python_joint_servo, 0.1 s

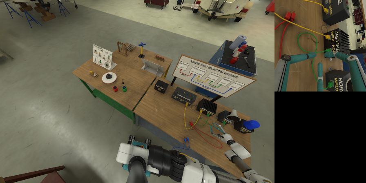R joints 34 103 -92 89 43 28 93, 426 -722 113, 77 12 -62, 50 -71 49, 27, tips 0 -20 199, 17 10 199, -18 10 199. Torso joints 512. Base. Camera 39 1 1123, 52 13 -84, 22 -97 -1
arm.servo_j([0.589, 1.802, -1.598, 1.547, 0.750, 0.494, 1.628])
arm.gripper.move(0.027)
arm.move_thumb(0.000, -0.020, 0.199)
arm.move_index(0.017, 0.010, 0.199)
arm.move_middle(-0.018, 0.010, 0.199)
torso.move(0.512)
base.move(0.000, 0.000, 0.000)

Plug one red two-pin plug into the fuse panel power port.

arm.servo_j([0.399, 1.809, -1.432, 1.513, 0.278, 0.648, 1.907])
arm.gripper.move(0.028)
